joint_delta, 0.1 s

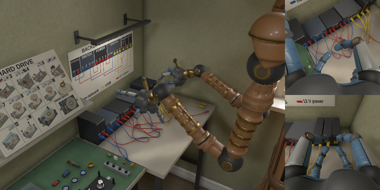R joints 60 -2 -48 113 13 -50 120, 757 -324 168, 89 0 -46, -33 -71 -63, 43, tips 0 -31 179, 31 0 179, 0 31 178, -31 0 179. L joints -3 2 2 128 21 -87 109, 663 137 224, 63 -36 -68, 2 -88 48, 22, tips 0 21 163, 146 0 157, 0 -21 163, -146 0 157. Torso joints 456. Base. Camera -12 1209 1011, 45 -74 -49, -85 -52 0

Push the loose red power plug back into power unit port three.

R500500500500500500500501t500501500i500500500m500500500r499500500 L488524483491478459395496t500499499i500500500m500502500r500500500 B500500500
